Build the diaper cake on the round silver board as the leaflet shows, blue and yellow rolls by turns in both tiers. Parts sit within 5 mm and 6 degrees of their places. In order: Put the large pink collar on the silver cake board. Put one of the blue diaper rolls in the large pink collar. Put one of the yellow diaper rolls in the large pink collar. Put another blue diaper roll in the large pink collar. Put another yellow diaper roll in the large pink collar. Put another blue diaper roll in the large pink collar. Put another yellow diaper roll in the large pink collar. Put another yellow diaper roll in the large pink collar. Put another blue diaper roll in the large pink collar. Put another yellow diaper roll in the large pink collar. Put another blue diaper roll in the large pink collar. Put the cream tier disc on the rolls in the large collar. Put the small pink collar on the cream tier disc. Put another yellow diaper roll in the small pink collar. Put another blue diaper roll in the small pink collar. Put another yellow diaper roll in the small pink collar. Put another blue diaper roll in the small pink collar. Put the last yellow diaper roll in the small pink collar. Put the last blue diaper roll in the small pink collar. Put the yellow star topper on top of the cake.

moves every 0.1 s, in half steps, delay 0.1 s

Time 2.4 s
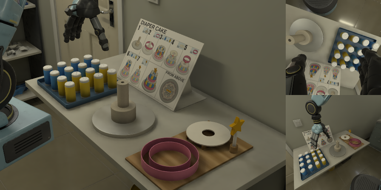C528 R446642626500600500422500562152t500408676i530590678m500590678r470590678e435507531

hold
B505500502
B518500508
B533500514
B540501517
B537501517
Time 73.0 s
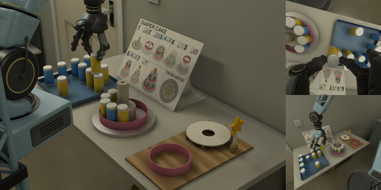C528 R453658630496600505431493572033t500470675i530600674m500526677r470608670e447508547

R588496437500536500500t500505499i500497501
R588500437500538500500i500498501
R588504437498536499500
R583508438498534499500
R576508446498532499500
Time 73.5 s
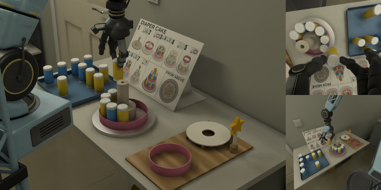C528 R479658611498600506463494593034t500469676i530595676m500527678r470608670e452503535

R563508454500526500500
R547508466500520500500
R534506476498514499500
R516502489
R504500498
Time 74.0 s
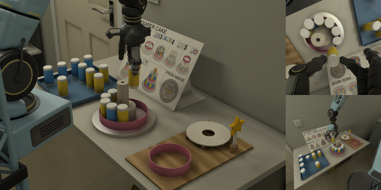C528 R491660603499600506479494598034t500469676i530595676m500527678r470608670e455503532

hold
hold
R498504499
R498510499
R498524499
R498540499
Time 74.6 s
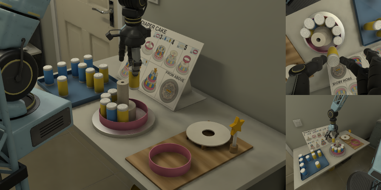C528 R491661603499600506479494597034t500469676i530595676m500527678r470608670e455504533

R500550500
R500550500
R498550499
R498550499
R498548499501500498500
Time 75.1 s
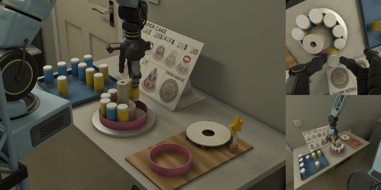C528 R490676603499600505479494598034t500469676i530595676m500527678r470608670e462511542

R498546499
R498538499
R500530500
R500516500
hold
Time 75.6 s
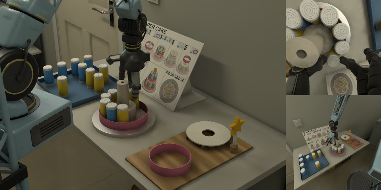C528 R490686603499600506479494598034t500469676i530595676m500527678r470608670e464516547

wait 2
Rt500503499m500495499
R501502498t500499500m500499500
Rm500501500
Rt500499500
Rt500499500m500501500
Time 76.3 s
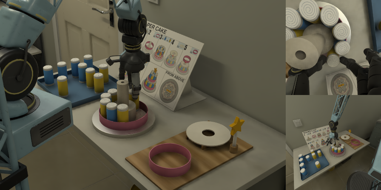C528 R490686603499600506479494598037t500468676i530595676m500528678r470608670e465517547

Rt500499500m500501500
R500496500t500495500i500502499m500505500r500501499
R500492500t500490500i500515492m500510500r500509494
R500478500t500489500i500517491m500512500r500510493
R499464502t500489500i500516490m500512500r500511491
R497446501t500492500i500514490r500509492e471470475
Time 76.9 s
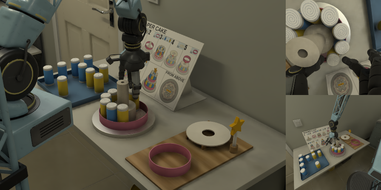C528 R490682603499600506479494597058t500459676i530609669m500539678r470616665e463514545

R496430502i500512491r500507494e466464467
R487420513i500509492r500505496
R479420527499502502500i500505496
R462438547499512502500i500503497
R446462565500524500500i500505496
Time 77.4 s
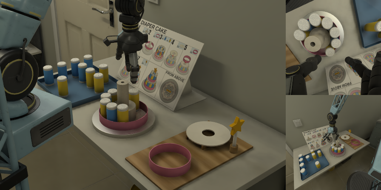C528 R488665606499600506479494598069t500453676i530621660m500545678r470624657e455506537

R437490576500530500500
R435510579500530500500i500503498
R435520579500530500500
R433524578500530500500
R433524578501530498500
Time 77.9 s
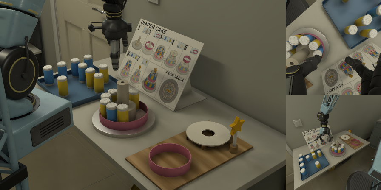C528 R471662626500600505506495600069t500452676i530625657m500545678r470624657e443508549

R433524578503530499500
R433524578503530499500
R436524578503532499500
R433524578503530499500
R433524578503530499500
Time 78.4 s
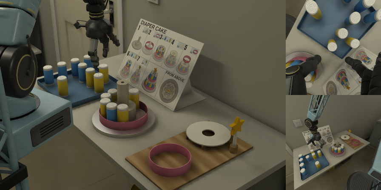C528 R451670650502600505538494592069t500452676i530624658m500545678r470624657e427520569

R436524578501530498500
R438524574500528500500
R443522566503526499500
R453516553503522499500
R464510539503516499500
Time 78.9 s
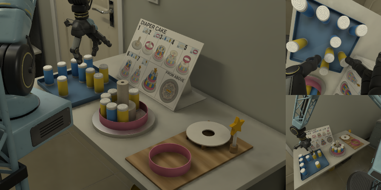C528 R435676669504600504562494579069t500452676i530624658m500545678r470624657e413532582

R476508527503510499500
R489506514
hold
R500498500
R500498500
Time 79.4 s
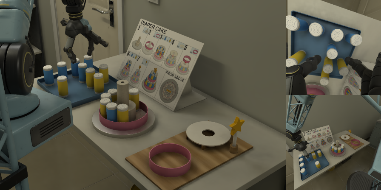C528 R431678674505600504567494574069t500452676i530624658m500545678r470624657e411535584

hold
hold
R498518499499500502500t500504500m500496500
R497536498t500507500m500493500
R497544498t500510500m500490500
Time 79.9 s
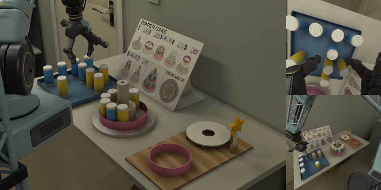C528 R430680674504600504567494574067t500454676i530624658m500544678r470624657e411535584

R498540499t500512500m500489500
R500528500t500512500m500488500
R501520498t500504499i500501499m500495499
R501510498t500512497i500498502m500482495r500497503
Rt500502500i500501499m500498500r500500499
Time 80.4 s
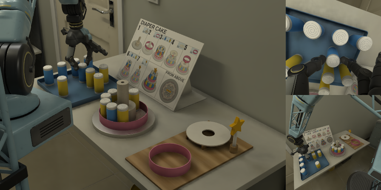C528 R430689674504600504567494574040t500467676i530623658m500530678r470624657e411541588

Rt500502500m500498500r500500499
R500496500t500510498i500499501m500486496r500497502
R498478499t500518494i500495504m500473490r500494505
R500454500t500518494i500491507r500493506
R500432500t500517495i500491507m500476492r500492506
